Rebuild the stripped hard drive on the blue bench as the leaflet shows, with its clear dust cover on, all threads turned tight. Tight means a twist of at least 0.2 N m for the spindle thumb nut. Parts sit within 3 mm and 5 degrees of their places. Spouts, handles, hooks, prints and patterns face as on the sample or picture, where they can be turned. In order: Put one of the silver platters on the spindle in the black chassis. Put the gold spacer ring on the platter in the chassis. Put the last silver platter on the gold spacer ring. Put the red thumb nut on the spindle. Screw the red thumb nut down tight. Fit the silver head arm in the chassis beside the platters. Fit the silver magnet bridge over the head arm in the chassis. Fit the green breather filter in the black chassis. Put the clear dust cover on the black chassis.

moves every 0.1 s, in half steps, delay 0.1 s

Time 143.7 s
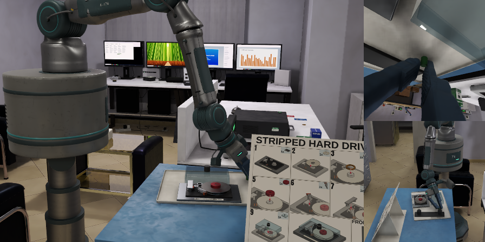C513 R559606532557579525470491595009e489468533

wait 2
R496500502500500500506
R496498502
R496494502
R496490504
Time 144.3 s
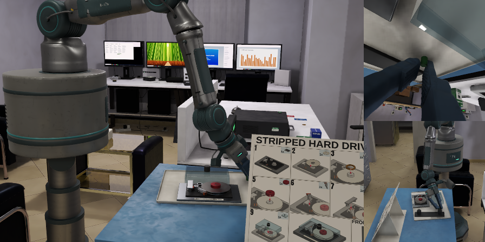C513 R559606532557578525470491595013e489468533

R498476504
R498466502
R498472502
hold
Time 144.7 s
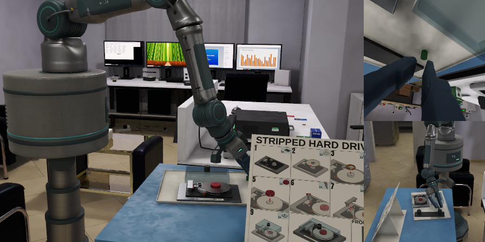C513 R559602532557578525470491595015e488464533

hold
hold
R498484502502502502500
R496472502508506505500
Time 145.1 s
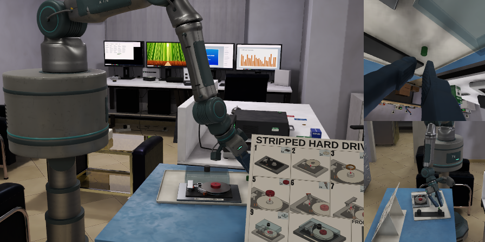C513 R558601532557578525470491595015e488463533

R496474504521518514500
R494486504534530524509
R494490503541536532500
R493490504546540535500
